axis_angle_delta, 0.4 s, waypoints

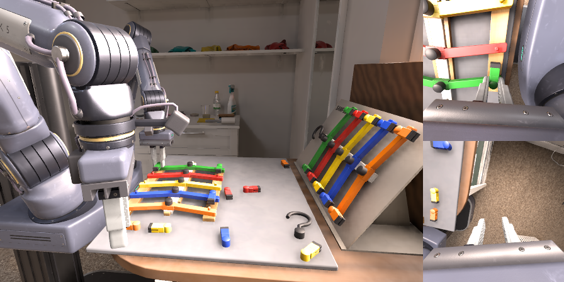R 381 -429 984, 0 0 -100, 34 -94 0, 34. L 249 110 869, 0 1 -100, -100 1 0, 17. Base. Camera 545 -708 1190, -12 95 -27, 99 12 -2

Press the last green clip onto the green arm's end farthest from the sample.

right position: 0.0 0.0 0.0
left position: 0.0 0.0 -0.1; rotation: -0.97 -0.16 0.17 0.9; gripper: 3.4
base: 0.1 0.0 0.0
